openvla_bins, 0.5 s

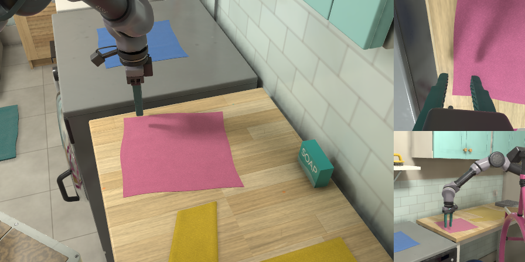R -146 -63 976, -1 73 68, 13 68 -73, 30. Camera 1514, 2 -73 -68

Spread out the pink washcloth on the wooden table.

127 139 140 128 128 128 95
